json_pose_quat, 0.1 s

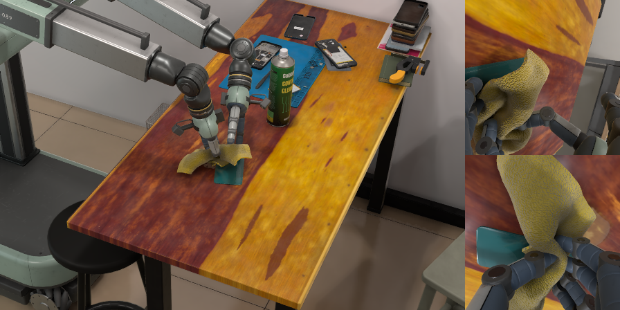R 736 -89 29, 18 17 -97, -67 74 1, 0, tips 0 7 140, 12 20 146, -12 21 146. L 779 -85 73, 25 -73 -63, 20 -60 78, 126, tips 0 75 145, 12 -74 147, -12 -74 146. Camera 1396 -1474 1254, -32 71 -62, 90 43 3
{"right": {"position": [0.736, -0.089, 0.029], "rotation": [0.118, -0.354, 0.926, 0.048], "gripper": 0.000, "thumb": [0.000, 0.007, 0.140], "index": [0.012, 0.020, 0.146], "middle": [-0.012, 0.021, 0.146]}, "left": {"position": [0.779, -0.085, 0.073], "rotation": [0.424, 0.891, 0.147, 0.071], "gripper": 0.126, "thumb": [0.000, 0.075, 0.145], "index": [0.012, -0.074, 0.147], "middle": [-0.012, -0.074, 0.146]}}

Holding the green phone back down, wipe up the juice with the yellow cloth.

{"right": {"position": [0.728, -0.062, 0.028], "rotation": [0.115, -0.354, 0.927, 0.053], "thumb": [0.000, 0.023, 0.129], "index": [0.012, 0.000, 0.138], "middle": [-0.012, 0.004, 0.139]}, "left": {"position": [0.779, -0.085, 0.066], "rotation": [0.429, 0.889, 0.147, 0.070], "index": [0.012, -0.084, 0.142], "middle": [-0.012, -0.085, 0.141]}}
